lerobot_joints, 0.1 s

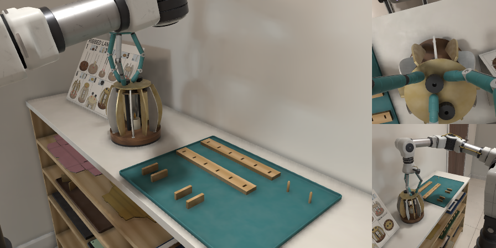R joints 105 4 -89 76 -79 95 -158, 490 149 206, 0 0 -100, 64 77 0, 33, tips 0 -23 199, 20 12 199, -20 11 199. Torso joints 341. Base. Camera 59 -778 478, 54 75 -39, 81 -58 -1
{"j1.pos": 104.8, "j2.pos": 4.1, "j3.pos": -88.8, "j4.pos": 75.8, "j5.pos": -78.8, "j6.pos": 94.8, "j7.pos": -158.1, "grip.pos": 19, "thumb_x.pos": 0.0, "thumb_y.pos": -22.8, "thumb_z.pos": 199.5, "index_x.pos": 20.2, "index_y.pos": 11.5, "index_z.pos": 199.2, "middle_x.pos": -20.1, "middle_y.pos": 11.2, "middle_z.pos": 199.5, "t1.pos": 340.7, "forward.pos": 0.0, "left.pos": 0.0, "turn_left.pos": 0.0}

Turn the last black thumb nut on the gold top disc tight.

{"j1.pos": 105.0, "j2.pos": 4.0, "j3.pos": -89.0, "j4.pos": 76.0, "j5.pos": -79.0, "j6.pos": 94.8, "j7.pos": -156.9, "grip.pos": 16, "thumb_x.pos": 0.0, "thumb_y.pos": -17.8, "thumb_z.pos": 199.5, "index_x.pos": 16.2, "index_y.pos": 9.5, "index_z.pos": 199.2, "middle_x.pos": -16.1, "middle_y.pos": 9.2, "middle_z.pos": 199.5, "t1.pos": 340.7, "forward.pos": 0.0, "left.pos": -0.1, "turn_left.pos": 0.0}
